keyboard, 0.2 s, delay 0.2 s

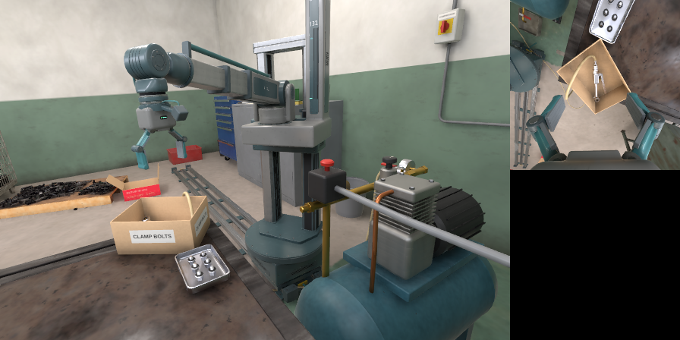R -230 152 609, 0 100 0, -59 0 -81, 96. Base. Camera 366, -2 29 96, 100 7 0

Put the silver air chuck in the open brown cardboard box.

esc
